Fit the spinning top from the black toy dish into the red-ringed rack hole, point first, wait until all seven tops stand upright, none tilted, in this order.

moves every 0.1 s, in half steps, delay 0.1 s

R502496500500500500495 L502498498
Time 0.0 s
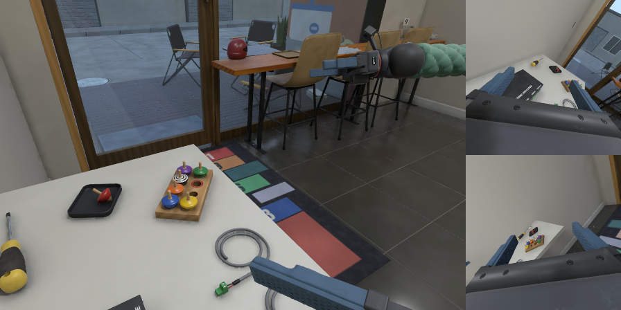C530 R552544433400510498502539592110e723545481 L495546272420518557554481582110e596573135

R489498496e476482513
R470500492e449454529
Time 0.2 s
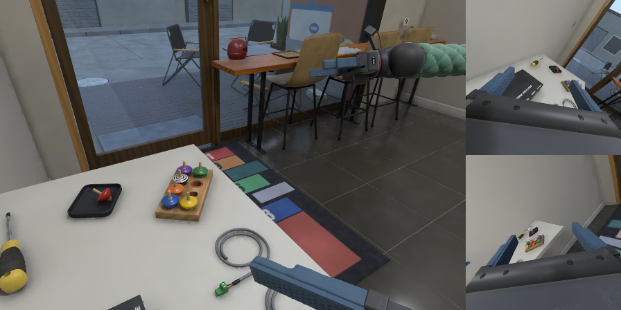C530 R552544433401510498502540592105e723545481 L495546272420518557554481582110e596573135

R460498492500500500493e436436536
R464498493e441438531
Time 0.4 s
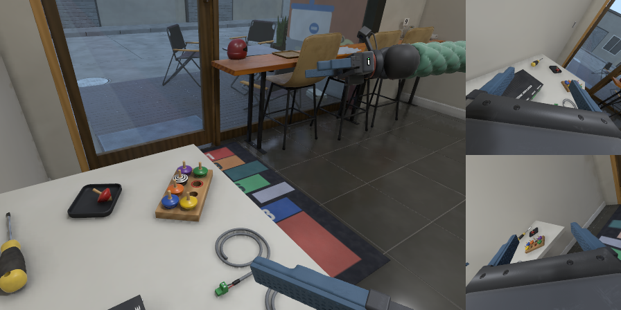C530 R548544432401510498502540592098e719541484 L495546271420518557554481582110e597573135

R472498494e449456521
R478498494e462486512
